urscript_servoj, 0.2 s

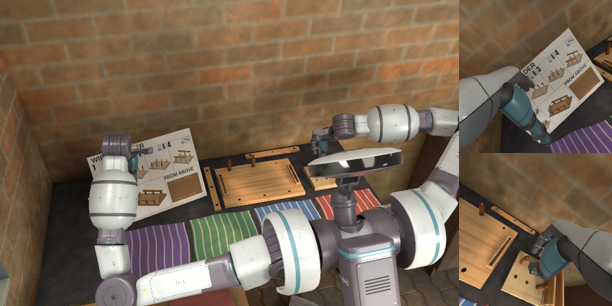R joints 151 55 -108 131 66 -74 81, 652 -153 145, 0 0 -100, 100 0 0, 26, tips 22 35 153, 30 80 154, 6 82 154. L joints 41 75 32 109 77 -93 10, 593 614 247, 0 0 -100, -100 0 0, 119, tips 21 14 152, 30 -130 154, 6 -130 154. Torso joints 288. Base. Camera -582 509 1261, 76 -17 -63, -22 -97 -1
servoj([2.6340, 0.9625, -1.8877, 2.2925, 1.1456, -1.2947, 1.4125]) # right
rq_move(200) # right
set_thumb([0.022, 0.035, 0.153]) # right
set_index([0.030, 0.080, 0.154]) # right
set_middle([0.006, 0.082, 0.154]) # right
servoj([0.7090, 1.3005, 0.5634, 1.8983, 1.3508, -1.6301, 0.1768]) # left
rq_move(0) # left
set_thumb([0.021, 0.014, 0.152]) # left
set_index([0.030, -0.130, 0.154]) # left
set_middle([0.006, -0.130, 0.154]) # left
set_torso([0.288])
set_base([0.000, 0.000, 0.0000])

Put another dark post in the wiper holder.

servoj([2.6517, 1.0150, -1.9109, 2.3162, 1.1428, -1.2839, 1.3845]) # right
rq_move(191) # right
set_thumb([0.021, 0.033, 0.153]) # right
set_index([0.030, 0.083, 0.155]) # right
servoj([0.7093, 1.3011, 0.5643, 1.8981, 1.3510, -1.6310, 0.1764]) # left
